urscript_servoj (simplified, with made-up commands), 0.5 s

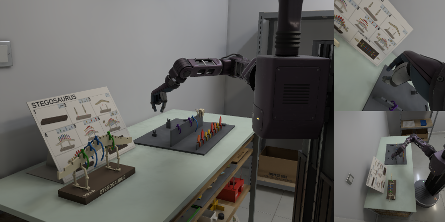R joints 126 89 -124 124 57 -71 64, 432 -379 188, 3 0 -100, 91 -41 3, 8, tips 13 25 104, 13 54 106, 5 37 62, -8 34 55, -18 33 50. Torso joints 667. Base. Camera 342 908 474, 4 -97 -22, -100 -4 0
servoj([2.1922, 1.5586, -2.1718, 2.1574, 0.9943, -1.2434, 1.1243])
rq_move(231)
set_thumb([0.013, 0.025, 0.104])
set_index([0.013, 0.054, 0.106])
set_middle([0.005, 0.037, 0.062])
set_ring([-0.008, 0.034, 0.055])
set_little([-0.018, 0.033, 0.050])
set_torso([0.667])
set_base([0.000, 0.000, 0.0000])

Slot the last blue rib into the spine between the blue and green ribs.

servoj([2.1605, 1.9079, -1.9967, 1.9755, 1.1238, -1.1875, 0.5482])
set_thumb([0.013, 0.026, 0.104])
set_index([0.012, 0.053, 0.106])
set_little([-0.018, 0.033, 0.049])
